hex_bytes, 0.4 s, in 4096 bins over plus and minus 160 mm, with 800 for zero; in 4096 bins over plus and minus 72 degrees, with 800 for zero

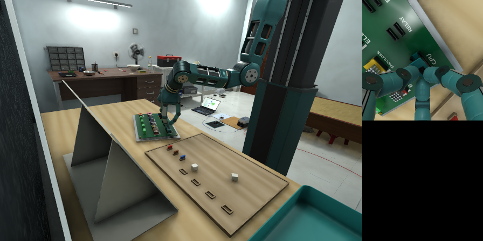R -35 337 761, 0 100 1, 65 1 -76, 6, tips 0 -14 153, 9 5 153, -9 5 153. Base. Camera 400, 3 39 92, 100 -7 0

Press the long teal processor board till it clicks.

8058018387FE7FA778FB68008247F27F77FF7FB7FC7FC7FF800800800
